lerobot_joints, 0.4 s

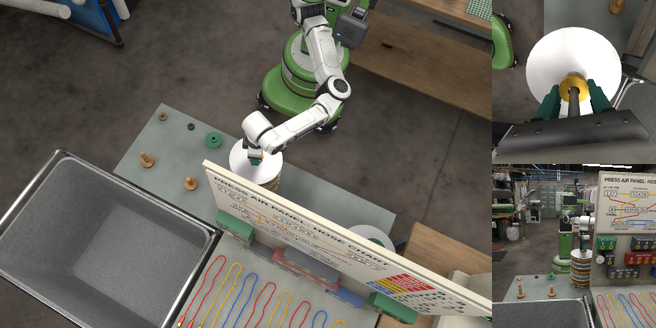R joints -41 87 70 69 -80 -107 46, 905 54 326, 0 0 -100, 95 31 0, 52. Torso joints 388. Base. Camera 1382 263 1548, -33 -17 -93, -44 90 -1
{"j1.pos": -41.2, "j2.pos": 86.7, "j3.pos": 70.3, "j4.pos": 69.4, "j5.pos": -79.6, "j6.pos": -107.1, "j7.pos": 45.6, "grip.pos": 55, "t1.pos": 387.6, "forward.pos": 0.0, "left.pos": 0.0, "turn_left.pos": 0.0}

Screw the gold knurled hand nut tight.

{"j1.pos": -41.2, "j2.pos": 87.1, "j3.pos": 70.5, "j4.pos": 69.2, "j5.pos": -80.1, "j6.pos": -106.9, "j7.pos": 94.9, "grip.pos": 44, "t1.pos": 387.7, "forward.pos": -0.1, "left.pos": 0.0, "turn_left.pos": 0.0}
